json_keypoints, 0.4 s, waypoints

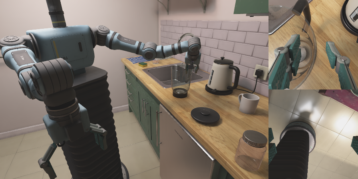R 552 -212 217, 0 0 -100, 0 -100 0, 120. L 393 628 192, -28 51 -82, 91 40 -6, 44. Camera 877 -283 545, -69 58 -43, 67 74 -7
{"right": {"points": [552.3, -211.4, 336.5, 552.2, -141.5, 216.5, 552.3, -281.5, 216.6]}, "left": {"points": [426.2, 567.2, 290.3, 421.9, 640.9, 190.5, 363.7, 615.1, 194.3]}}

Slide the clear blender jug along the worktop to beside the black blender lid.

{"right": {"points": [552.4, -211.8, 336.4, 552.3, -141.8, 216.4, 552.3, -281.8, 216.5]}, "left": {"points": [424.1, 571.1, 283.1, 420.4, 645.0, 183.4, 362.1, 619.4, 187.0]}}
